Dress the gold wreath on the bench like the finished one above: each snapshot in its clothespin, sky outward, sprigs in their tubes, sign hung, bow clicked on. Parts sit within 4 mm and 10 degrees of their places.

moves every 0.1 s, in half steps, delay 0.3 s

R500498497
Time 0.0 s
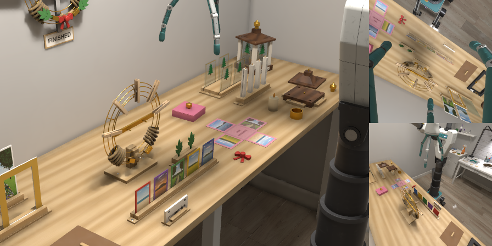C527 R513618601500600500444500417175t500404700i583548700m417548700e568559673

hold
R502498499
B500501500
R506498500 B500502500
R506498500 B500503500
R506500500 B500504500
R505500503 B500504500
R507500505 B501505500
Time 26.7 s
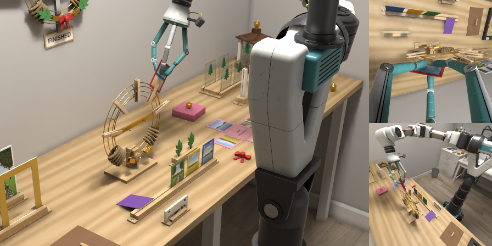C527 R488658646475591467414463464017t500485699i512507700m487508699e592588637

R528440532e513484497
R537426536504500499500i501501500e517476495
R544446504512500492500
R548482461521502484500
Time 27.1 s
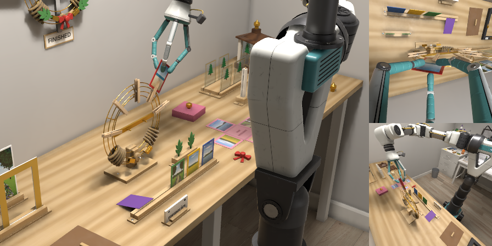C527 R489655647475591467414463464029t500479699i518510700m482510699e593587637

R545524418530502476500
R537552393536502474500
R523568387537500473500
R510576387539500471500
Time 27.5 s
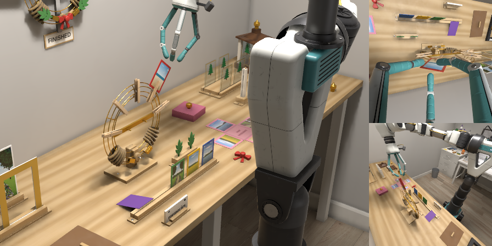C527 R496649648479594474412470463030t500478699i518511700m482511699e598584636

R498578395539502471500
R492582400539502471500e403496511
R488582404539502471500e376500507
R485582407539502471500
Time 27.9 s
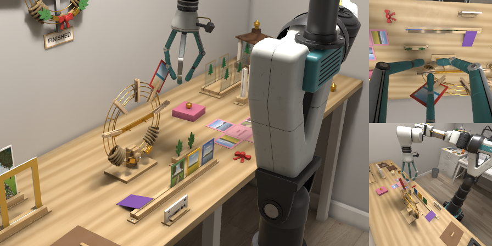C527 R502660632495600496409494459030t500478699i518511700m482511699e598585636

R485582407539502471500
R485584407539502471500
R485584407539502471500
R485586410537502473500e323546447
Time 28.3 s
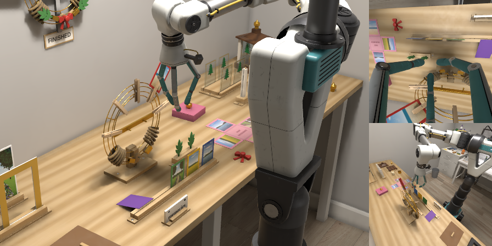C527 R501674618512597519410519462030t500478699i518511700m482511699e578585637

R487588416536500474500
R492592427533500477500
R498592449525500483500
R503590470516500488500
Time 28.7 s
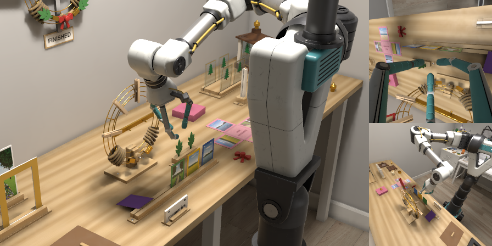C527 R499689604528587540414541469030t500478699i518511700m482511699e548591632

R509586492509500495500
R512580505
R512568511e500536494
R509550508
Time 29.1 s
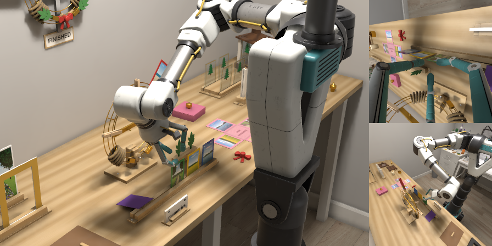C527 R499704597537577552419554476030t500478699i518511700m482511699e527603620

R507530505
R503512500
hold
hold
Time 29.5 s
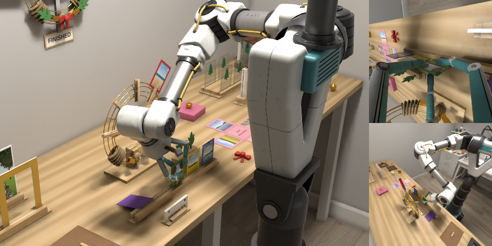C527 R501715599537577552420555477030t500478699i518511700m482511699e526610618

hold
R499504498t500505500i495497500m504498500
R496508501
R498508501t500505500i495497500m504498500
R498504501t500505500i495497500m504498500
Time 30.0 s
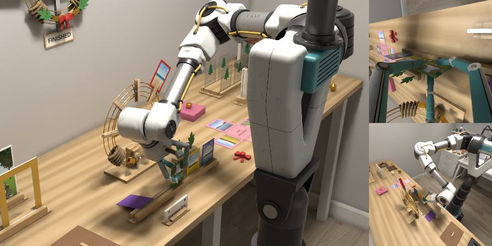C527 R501716599537577552419555477030t500479699i518511700m482511699e526611618

Rt500505500i495497500m504498500
R500498497t500505500i495497500m504498500
Rt500505500i495497500m504497500
Rt500505500i495497500m504497500
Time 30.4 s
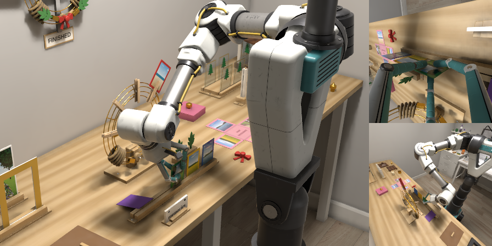C527 R501717599537577552419555477015t500486699i511507700m487508699e526612618

Rt500505500i495497500m504498500
Rt500505500m504498500
Rt500504498i494497497m505497498
Rt500511495i484491492m514492493
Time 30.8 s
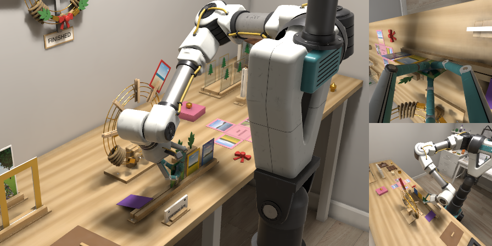C527 R501717599537577552419554477002t500493700i505503700m492505700e526612618

Rt500518492i476486487m523487488
R500494497t500519491i474485485m525486487
R500478497i474485486
R500458500i475485486
R504434510495500504500
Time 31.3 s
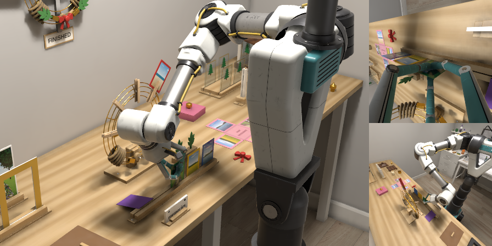C527 R501717599537577552419554477000t500495699i504502699m494504699e526612618

R508424525489500509500
R515430545478500517500
R520444562469500522500
R524456572463500527500e667446572
